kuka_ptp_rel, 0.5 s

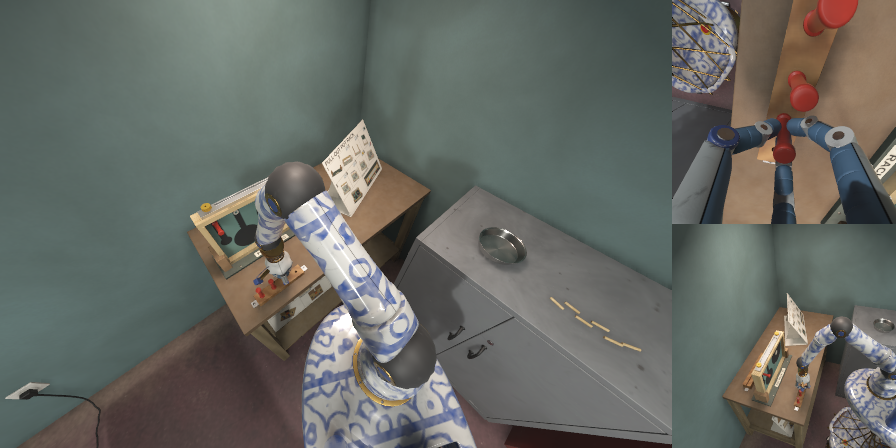R joints -30 47 4 109 -8 25 27, 425 241 51, 0 0 -100, 98 22 0, 7, tips 0 -12 145, 10 6 146, -10 5 146. Torso joints 575. Base. Camera 14 134 833, 61 -14 -78, -22 -97 0

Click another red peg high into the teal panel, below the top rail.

PTP_REL {A1 0.65, A2 -5.50, A3 0.80, A4 1.02, A5 0.63, A6 4.52, A7 -0.59}
GRIP(21.0)
